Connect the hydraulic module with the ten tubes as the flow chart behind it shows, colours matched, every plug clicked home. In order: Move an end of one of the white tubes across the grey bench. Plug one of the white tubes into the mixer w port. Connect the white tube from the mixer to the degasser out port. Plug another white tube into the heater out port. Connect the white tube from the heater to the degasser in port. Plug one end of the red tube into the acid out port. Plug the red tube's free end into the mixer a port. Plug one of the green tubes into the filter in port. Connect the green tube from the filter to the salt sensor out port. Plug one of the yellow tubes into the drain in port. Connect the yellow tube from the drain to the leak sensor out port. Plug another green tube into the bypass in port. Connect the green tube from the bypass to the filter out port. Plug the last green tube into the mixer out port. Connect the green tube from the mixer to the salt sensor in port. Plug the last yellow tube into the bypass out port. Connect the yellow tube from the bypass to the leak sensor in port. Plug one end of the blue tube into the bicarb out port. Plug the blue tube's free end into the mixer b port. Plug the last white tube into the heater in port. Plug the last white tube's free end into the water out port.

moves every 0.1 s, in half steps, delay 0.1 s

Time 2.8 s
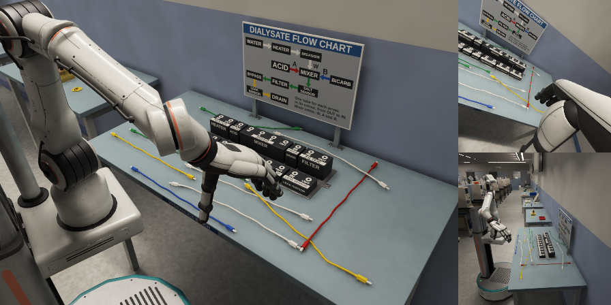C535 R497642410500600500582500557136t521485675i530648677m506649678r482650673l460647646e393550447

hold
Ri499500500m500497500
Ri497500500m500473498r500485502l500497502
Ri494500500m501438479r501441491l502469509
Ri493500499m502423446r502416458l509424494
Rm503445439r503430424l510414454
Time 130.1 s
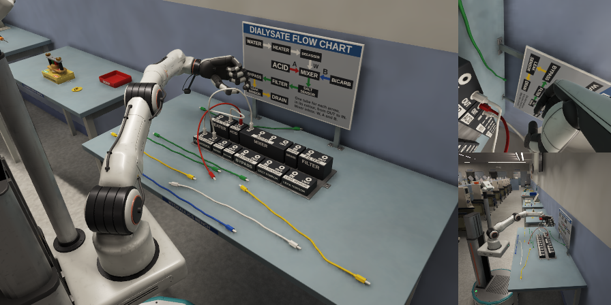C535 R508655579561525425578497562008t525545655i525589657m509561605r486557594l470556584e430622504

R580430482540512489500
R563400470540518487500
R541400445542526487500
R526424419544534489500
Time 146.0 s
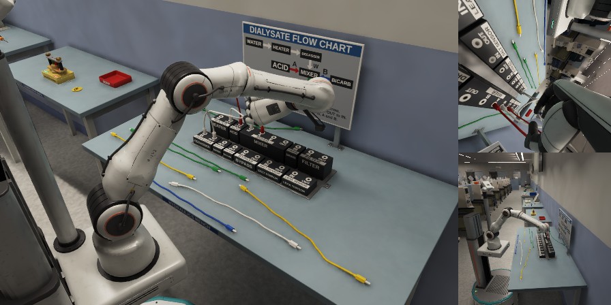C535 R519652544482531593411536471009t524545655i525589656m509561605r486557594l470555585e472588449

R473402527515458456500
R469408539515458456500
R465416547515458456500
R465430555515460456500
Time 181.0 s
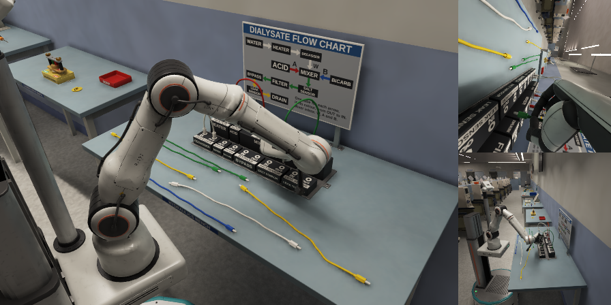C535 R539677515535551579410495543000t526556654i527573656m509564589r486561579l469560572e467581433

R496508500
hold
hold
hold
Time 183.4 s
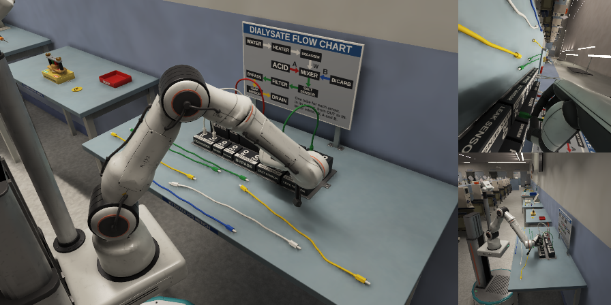C535 R538685515535547581410493543000t526557654i527573656m509564589r486561579l469560572e472585434

R498520500
R498522500t501515492i502485491
R498526500t501512494i502488493m500500501r499500501l500499501
R498530500t500509496i501490495m500499502r500500502l501499502
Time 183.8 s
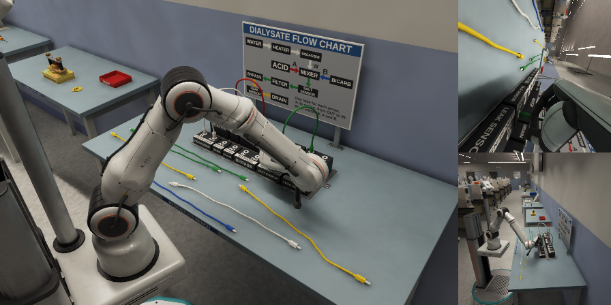C535 R538688515535547581410493543000t525557654i528573656m509564589r486561579l469560572e473585434

R498530500t500506498i500493497m500499504r500499503l501499503
R496532500t500502500i501495499m500499505r500499504l501499504
R496532500m500499506r500498505l501498504
Rt503503500m500499505l501499504
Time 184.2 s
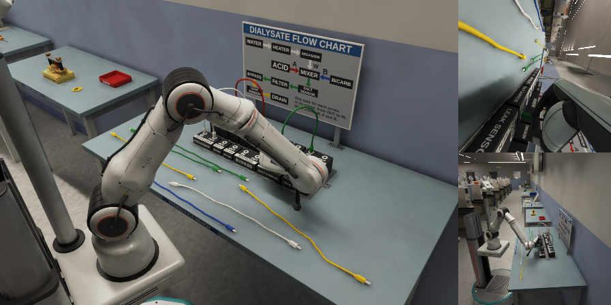C535 R538689515535547581410492543000t520557653i526576657m509562594r486559584l469558576e474586434

hold
R500522502t507505499i501491496
R500518502
R500504502t507506499i502490495l500500499
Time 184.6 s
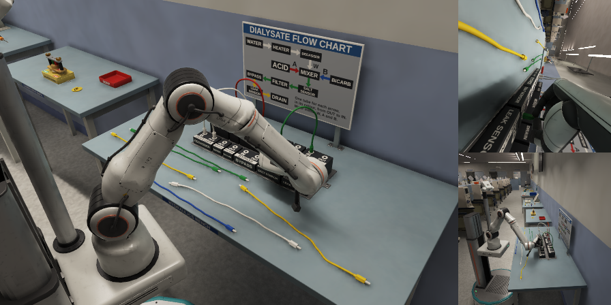C535 R538690515535547581410492543000t518557652i526576657m509561597r486558587l470557579e475587434

R500490502m500501500
R500490502t507507498i502489494m500501499r500500499
hold
Rt506508497i502489494m500500499r500501499l501500499
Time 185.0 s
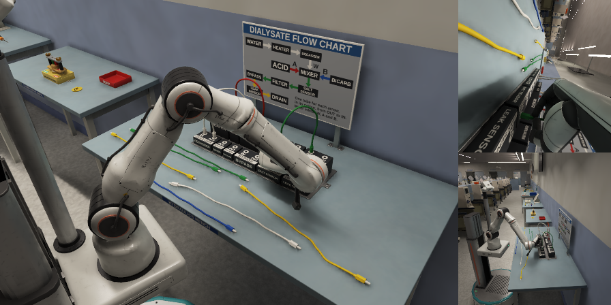C535 R538688515535547581410492543000t519557653i526575657m509562597r486558586l469557578e473586434

Rt506509497m500500499
hold
Rt506504498i501495495m500500501r500500501l501500501
Rt505495501i499506498m500498505r500500503l500499502
Rt505489502i498513499m499500508r499501505l500500504
Rt505489502i498513500m499500507r499501505l499500504
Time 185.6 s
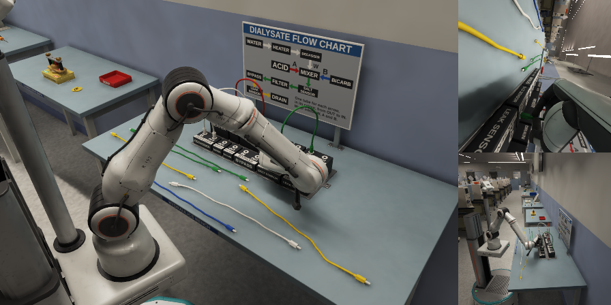C535 R538688515535547581410492543000t520555652i527576657m509562598r486559587l470557578e474586434

Rt502491502m500500503r500500503l500500502
Rt500497500m500500502r500499502l500500502
hold
Ri500499500r500499502l501499502
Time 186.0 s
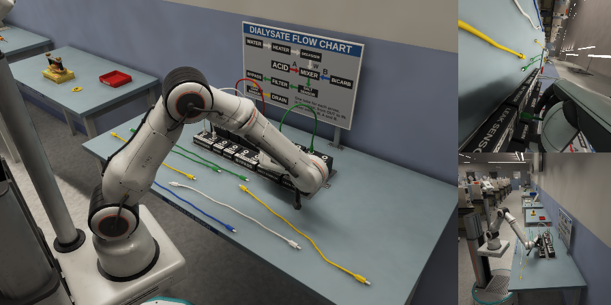C535 R538688515535547581410492543010t525544655i525589657m509561604r486559591l469557582e474586434

Rt500501500i500499500
Rr500499502
hold
hold
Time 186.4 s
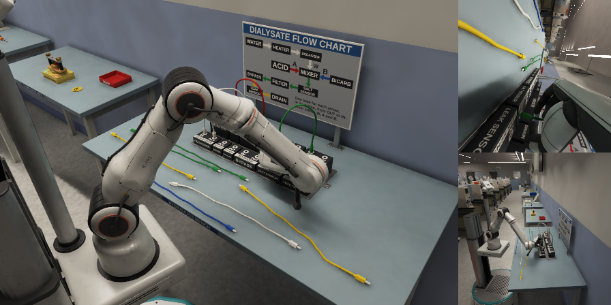C535 R538688515535547581410492543009t525545655i525589657m509562605r486558593l470556584e474586434

R494496488
R489492474
R481484457
R477478451500498498500
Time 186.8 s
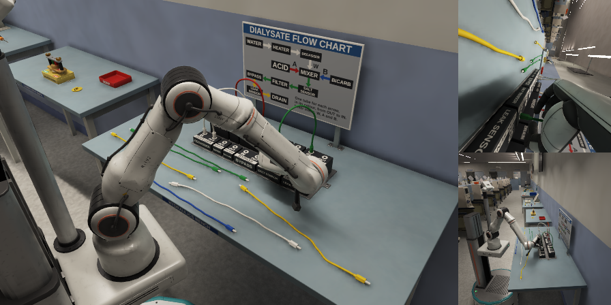C535 R537687513535547581410493543009t525545655i525589657m509562605r486557594l470556584e473585433

R485474468502492486500
R492476488503482474500
R484480482505474462500
R473482465505472454500
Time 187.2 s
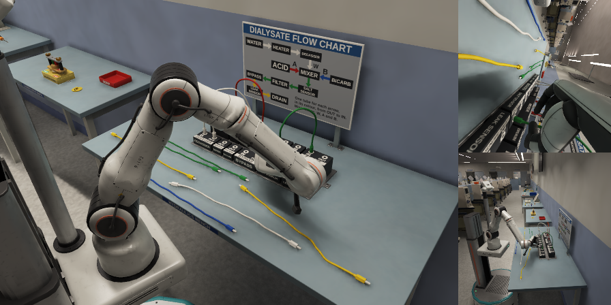C535 R534682506534542584407502537009t525545655i525589657m509562605r486557594l470556584e468581430

R469486463505470450500
R473494475505468452500
R480502489505468452500
R484506500505468450500
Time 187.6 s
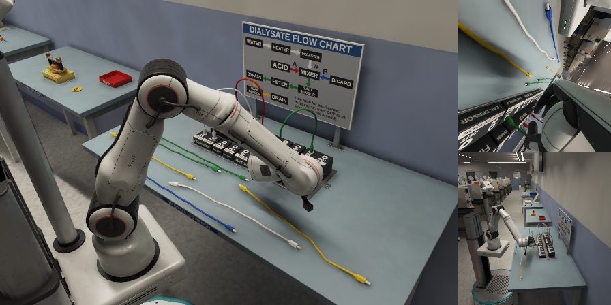C535 R528679500527527593408534517009t525545655i525589657m509562605r486557594l470556584e463578427

R488508506503468450500
R490510510503468454500
R492510510503468454500
R494508510503468452500
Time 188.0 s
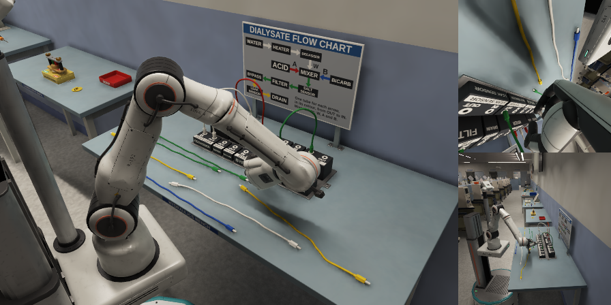C535 R524680501511515598425566498009t525545655i525589657m509562605r486557594l470556584e462578428

R494504506503468452500
R492504504503468452500
R494502500503468452500
R494502500503468452500
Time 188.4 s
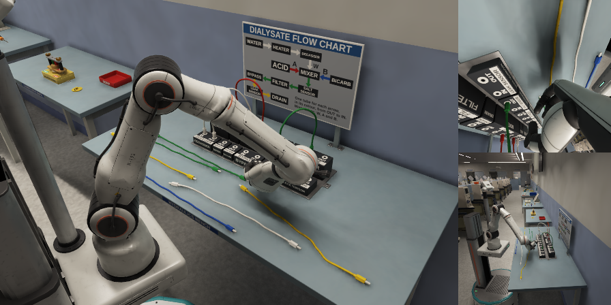C535 R522682503491511599456588486009t525545655i525589657m509562605r486557594l470556584e460577429

R494502498503468454500
R494504498501468456500
R496504498501474464500
R496502500501482474500
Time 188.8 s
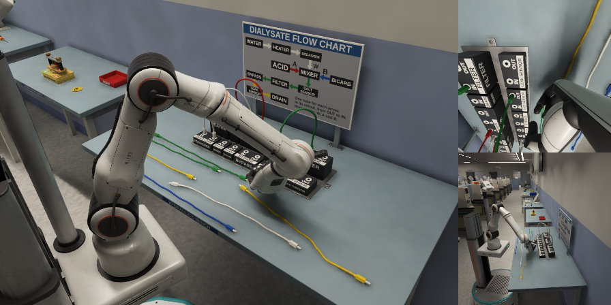C535 R520683502471516594494598482009t525545655i525589657m509562605r486557594l470556584e457576430

R498500500500492486500
hold
hold
R498498498
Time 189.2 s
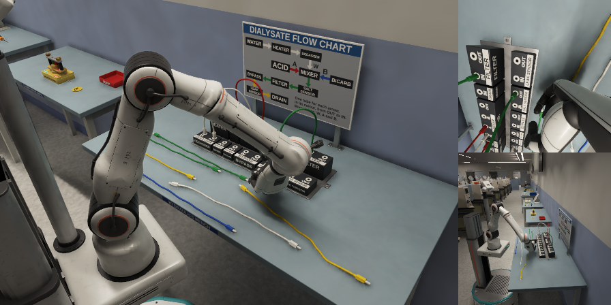C535 R520684502465519592508598482009t525545655i525589657m509562605r486557594l470556584e456575430

R498490498e502490500
R500474498e502476500
R500458500e500464500
R498448500e496458500
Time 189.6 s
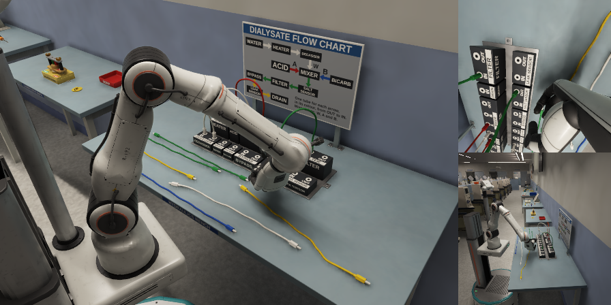C535 R520680502465519592507598482009t525545655i525589657m509562605r486557594l470556584e456572430

R498448500e496456500
R498454498e500458500
R498460498500498500500e504460500
R498470498e508462502
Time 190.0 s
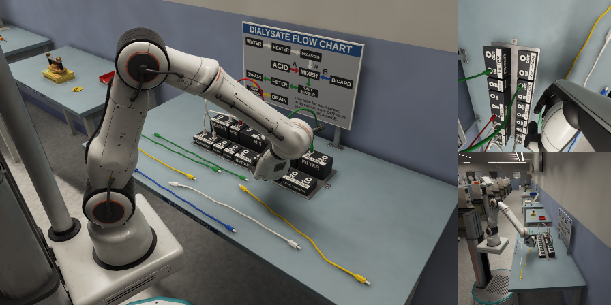C535 R519669502465519592507598482009t525545655i525589657m509562605r486557594l470556584e455563430

R500484500e508476502
hold
hold
hold
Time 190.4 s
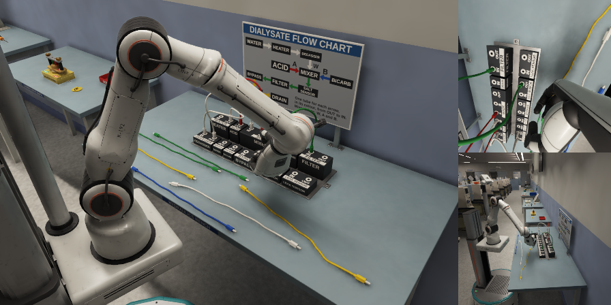C535 R520667502464519591507598482009t525545655i525589657m509562605r486557594l470556584e456558430

hold
hold
B492498500
B477494500
B463490500
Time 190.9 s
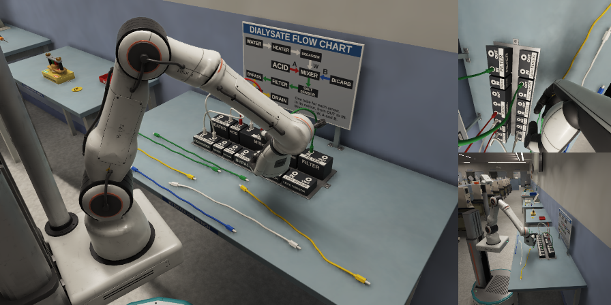C535 R519667501464520591507598482009t525545655i525589657m509562605r486557594l470556584e455558429

B459489500
B464491500
B476494500
hold
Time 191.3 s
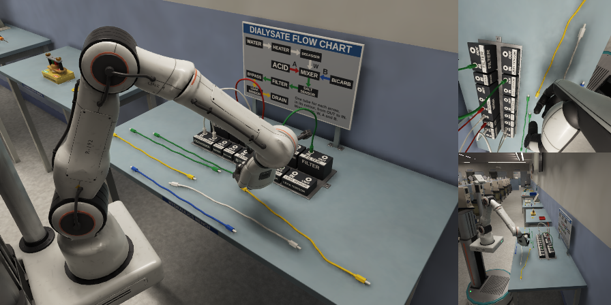C535 R507666487464519591507598482009t525545655i525589657m509562605r486557594l470556584e444558416

hold
hold
hold
hold
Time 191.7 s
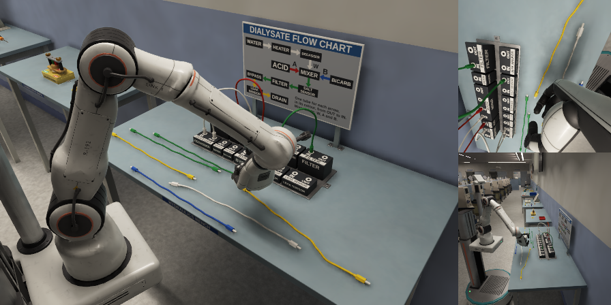C535 R507667487464519591507598482009t525545655i525589657m509562605r486557594l470556584e443558415

R498502498500492490500
R500508500501482478500
R500514502499472466500
R498518502499466460500
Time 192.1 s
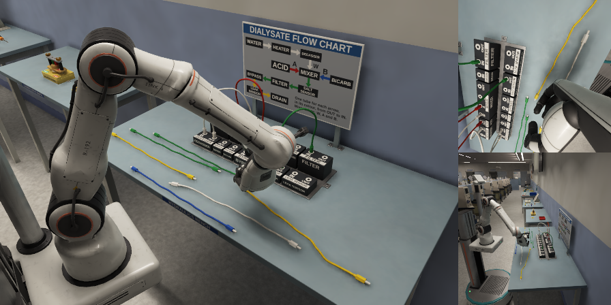C535 R506668487458523588520597484009t525545655i525589657m509562605r486557594l470556584e443558415

R498518502499464456500
R500518502499464454500
R500516504497464454500
R498518502497464454500
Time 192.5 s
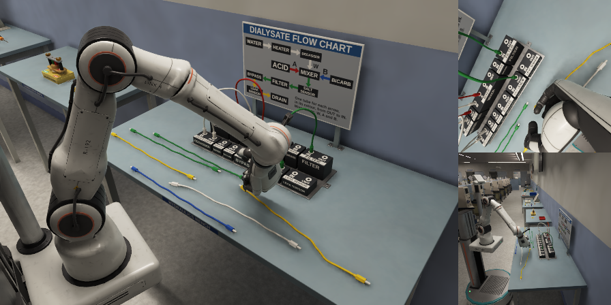C535 R506673487446540574554584494009t525545655i525589657m509562605r486557594l470556584e442558416

R498518502497462454500
R500516504499462454500
R500516504499464454500
R498516502497464454500
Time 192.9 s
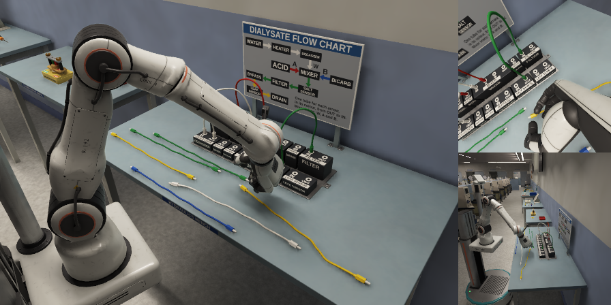C535 R506679487444561556578561513009t525545655i525589657m509562605r486557594l470556584e440557417

R498516504497464454500
R498516504497464454500
R498518506497464456500
R500520504497464456500
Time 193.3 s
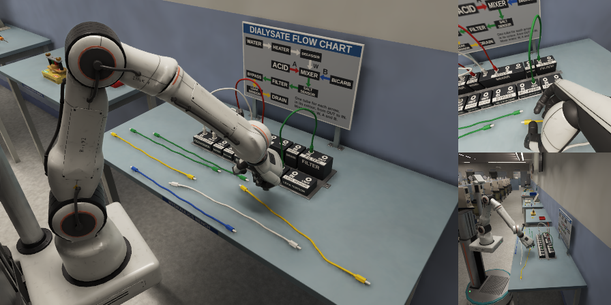C535 R507684487455580539588532536009t525545655i525589657m509562605r486557594l470556584e436556418

R500524504497466460500
R498524502497468464500
R498530502497476472500
R500532500498484482500
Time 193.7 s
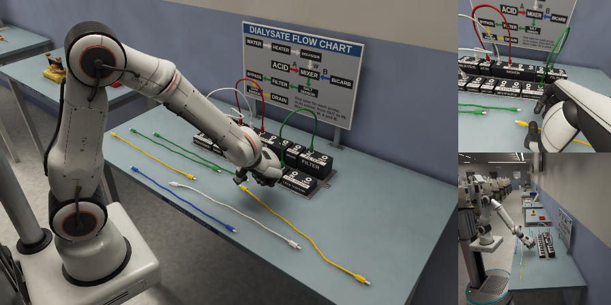C535 R508690488471592527581509558009t525545655i525589657m509562605r486557594l470556584e436556419

R498532498500492490500
R498528498500496494500
R498516498
hold
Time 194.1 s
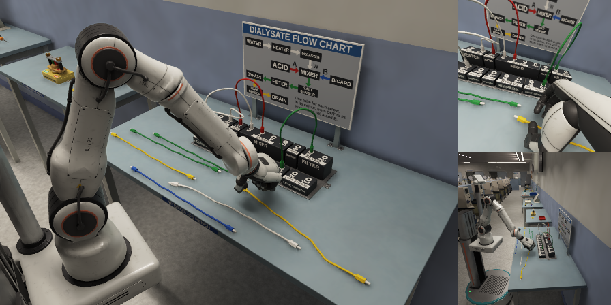C535 R508697488476594524578504563009t525545655i525589657m509562605r486557594l470556584e440558421

hold
R500510500
R500524502
R500536504
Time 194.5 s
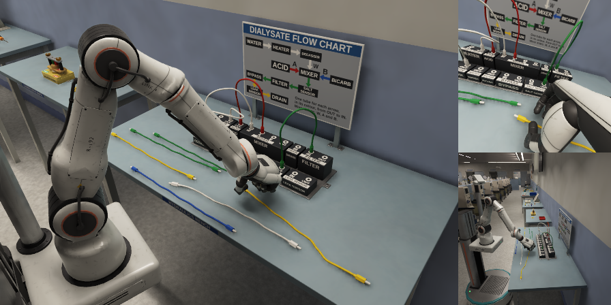C535 R508699488476594524578503562009t525545655i525589657m509562605r486557594l470556584e441558421

R500538502
R498534500
R498526500
R498516500
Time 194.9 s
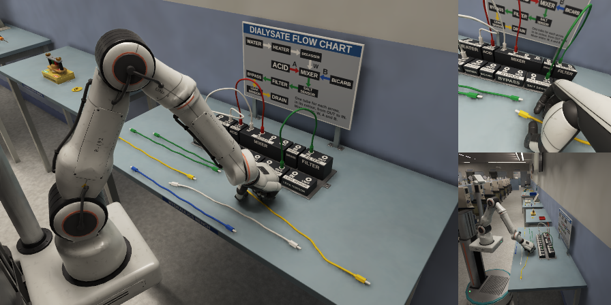C535 R508707488476594525578504562009t525545655i525589657m509562605r486557594l470556584e447561424

R498512498
R496512498500500502500
Rt499500501i499502502
hold
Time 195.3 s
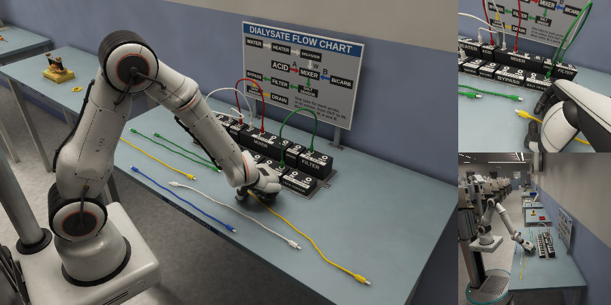C535 R509707489476594526578503562008t525545654i525587655m509562605r486557594l470556584e449562425

hold
R494510496t499504501i500497502
R494508496
R494508496
Rt500503500i500496501
Ri500496501
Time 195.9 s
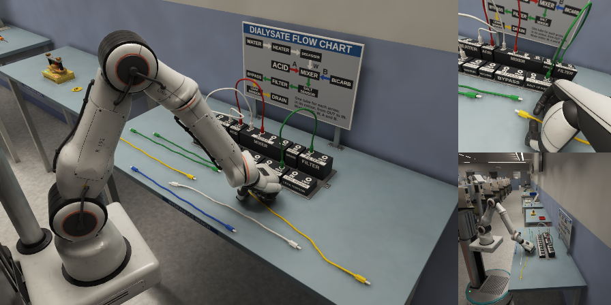C535 R509707489476594526578503562003t525549654i526584656m509562605r486557594l470556584e449562425

Ri500496501
Rt499503501i500496501
Ri500496501
Rt499503501i500496501
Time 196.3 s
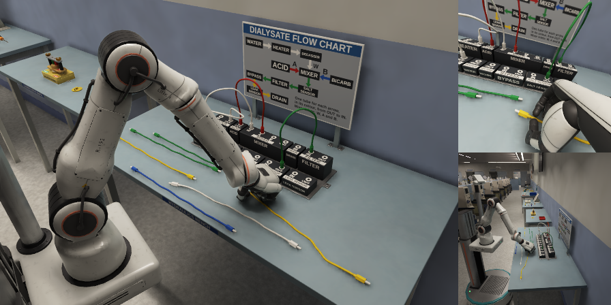C535 R509707489476594525578503562000t525552654i526580656m509562605r486557594l470556584e449562425

R494506496t499503501i500496501
R494500498t499503500i500496500
R496492498t500504500i501495500
R496476498t500503498i501496498r500500499
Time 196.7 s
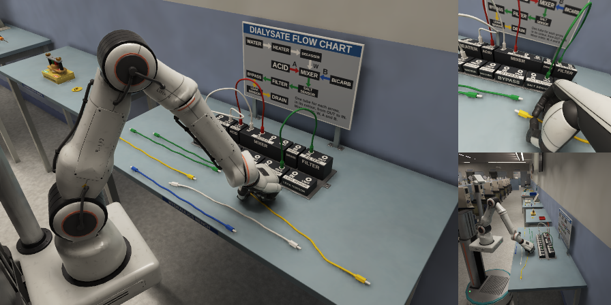C535 R508707488476594525578503562000t525554655i526577657m509561605r486557594l470556584e448562424

R498460498t501511494i502489494m500500496r500500496l501500497
R498454498t501513493i502488493l501501496
R500458500t501513493i502487493m500500495r500500496
R500476500t501515492i503486492m500500495r500500496l501501496
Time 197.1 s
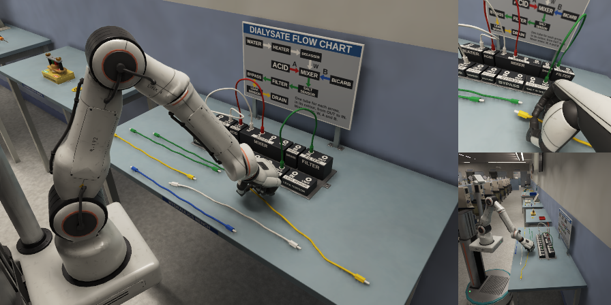C535 R508700488476594525578503562000t525555655i526575657m509562602r486557591l470556582e443559422

Rt501516491i503485491r500500496
Rt501515492i503486492m500500496r500501496l501501497
Rt500511495i502490495m500500496r500501496l500501497
Rt500509496i501492496m500500496r500501496l500501497
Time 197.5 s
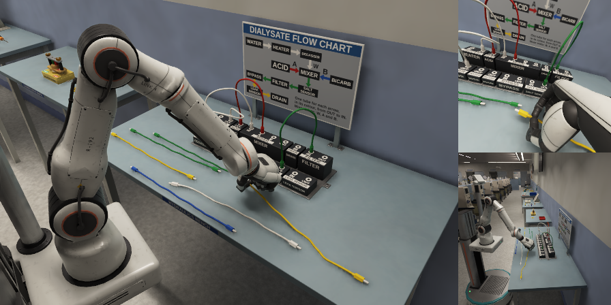C535 R508697488476594525578504562000t526556655i527574656m509562597r486557586l470557578e441558421

Rm500500496r500501496l500501497
Rm500501496r499501496l500501497
R500498498r499501497
Rm500502498r499502498
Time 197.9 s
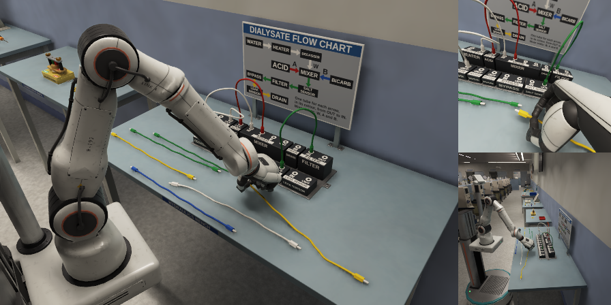C535 R508697488476594525578504562000t525556655i526575657m509562591r486559581l469559574e441558421

hold
Rm500501499r500502499
hold
R494490504500498498500
R484476514498494496500
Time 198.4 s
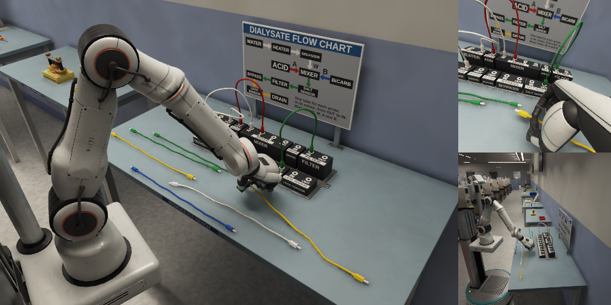C535 R508697488476594525578504562000t525556655i526575657m509564589r486561579l469559572e441558421

R469454525494490494500
R459434537490488492500t500510495i502491495
R457422543488484488500t500512494i502489494
R465420543488482486500t501514493i503487493
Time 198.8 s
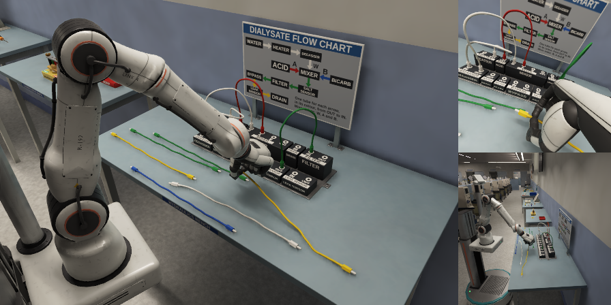C535 R501686494479596518573503568000t525556655i527575657m509564589r486561579l469559572e431554419

R477420541486482484500t501516492i503486492
R491426536484484484500t501517491i502484490
R505432530485486480500t500520488i499482488
R519440529483488478500t502519489
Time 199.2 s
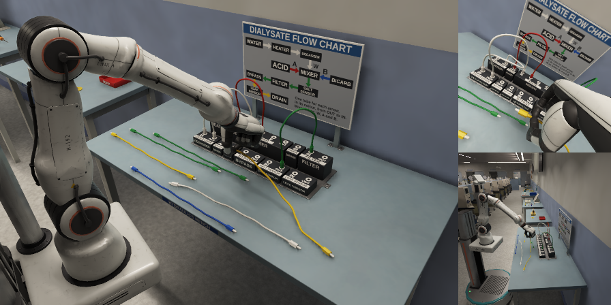C535 R498670502491599506565501576000t525556655i526574657m509564589r486561579l469559572e419552415

R527448527481488475500t502518490i504484490
R535454525481490473500i504483490
R543460525481490471500t502516491i503485491
R549468527479490469500t502515492i503486492
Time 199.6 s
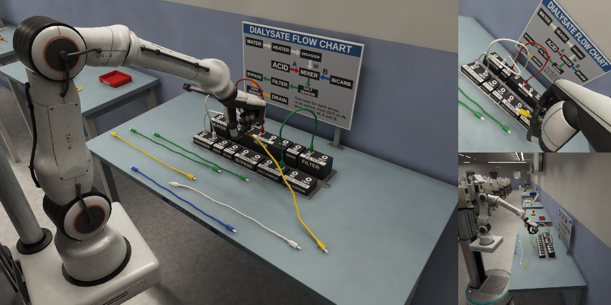C535 R506659508510599491559501581000t525556655i527574657m509564589r486561579l469559572e418551416

R553476529477492465500t502517491i503485491
R557480535477492463500t502518490i503483490
R559486542479492463500t502519489i504482489
R563488550479492461500
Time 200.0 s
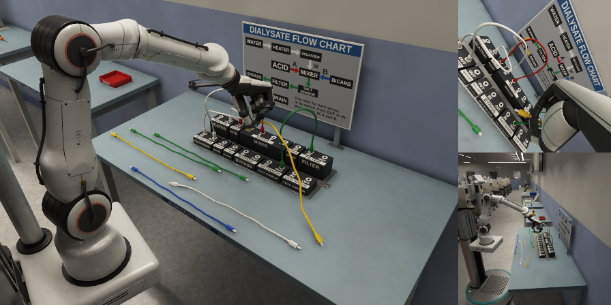C535 R519653514534591477554501584000t526556656i527574657m509564589r486561579l469559572e422553424

R565496554481494459500
R569502556481494457500
R571518548479494457500
R575534538477492455500
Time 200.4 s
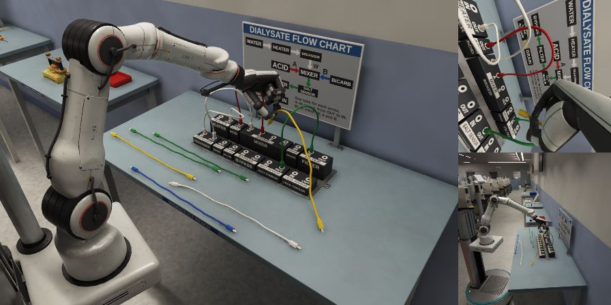C535 R536652526559573466551499586000t525556656i527574657m509564589r486561579l469559572e430559438

R573552526475490457500
R568566512475488461500
R554568501479490469500
R534560495485492480500
